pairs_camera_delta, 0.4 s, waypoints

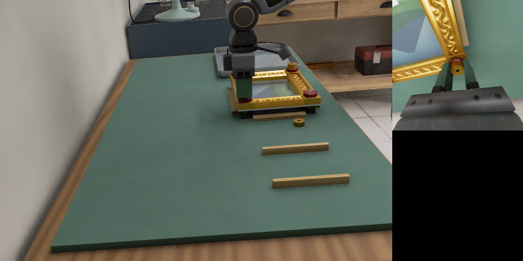R 121 -101 1052, 8 91 42, -9 42 -90, 26. Base. Camera 448, -8 -90 -42

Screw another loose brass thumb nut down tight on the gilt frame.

position x=+0 y=+0 z=+0 rotation rx=+4.5 ry=+49.1 rz=+22.7 grip=-26 | base forward=+0 left=+0 turn_left=+0.0
